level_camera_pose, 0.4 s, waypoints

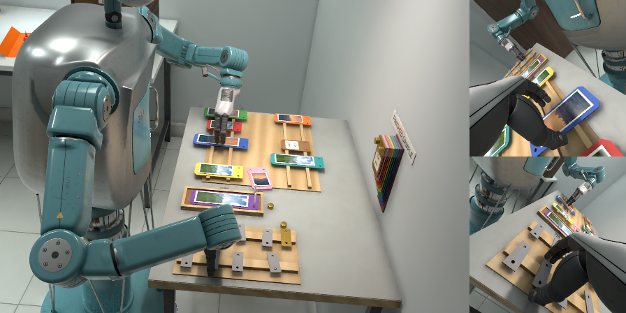R 11 789 761, 0 100 3, 8 -3 100, 64, tips 15 7 125, 21 86 126, 4 86 125. L 16 766 1252, 0 100 0, 8 0 100, 65, tips 15 -7 125, 21 -86 125, 4 -87 125. Base. Camera 808, 4 56 83, 100 -7 0
R503697440500600503508497600064t500500500i500500500m500500500 L504692563500600500508500600065t500500500i500500500m500500500 B500500500

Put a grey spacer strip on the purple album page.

R503698440500600502507498600058t501504500i500497500m500495500 Lm500499500
